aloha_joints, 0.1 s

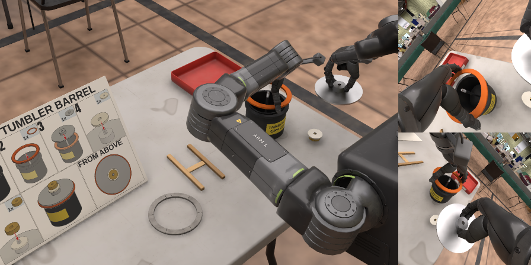R joints 139 80 -112 138 77 -71 51, 408 -271 173, 1 0 -100, 99 17 1, 26, tips 15 24 124, 24 65 125, 6 65 125, -10 43 56, -22 42 51. L joints 111 4 -97 86 67 -63 61, 540 -142 125, 2 -1 -100, -86 50 -2, 96, tips 16 26 114, 21 -119 116, 4 -121 117, -13 -117 115, -28 -109 99. Torso joints 164. Base. Camera -256 828 1062, 56 -50 -66, -66 -75 1
[1.929, 0.063, -1.686, 1.507, 1.167, -1.098, 1.069, 1.00, 0.016, 0.026, 0.114, 0.021, -0.119, 0.116, 0.004, -0.121, 0.117, -0.013, -0.117, 0.115, -0.028, -0.109, 0.099, 2.425, 1.405, -1.946, 2.411, 1.352, -1.244, 0.883, 0.27, 0.015, 0.024, 0.124, 0.024, 0.065, 0.125, 0.006, 0.065, 0.125, -0.010, 0.043, 0.056, -0.022, 0.042, 0.051, 0.164, 0.000, 0.000, 0.000]

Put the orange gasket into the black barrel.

[1.910, 0.060, -1.697, 1.511, 1.140, -1.086, 1.085, 1.00, 0.013, 0.025, 0.116, 0.021, -0.111, 0.119, 0.005, -0.116, 0.118, -0.012, -0.112, 0.117, -0.028, -0.111, 0.097, 2.426, 1.406, -1.945, 2.410, 1.355, -1.244, 0.881, 0.12, 0.017, 0.042, 0.120, 0.022, 0.055, 0.123, 0.006, 0.056, 0.122, -0.010, 0.043, 0.056, -0.021, 0.042, 0.051, 0.164, 0.000, 0.000, 0.000]
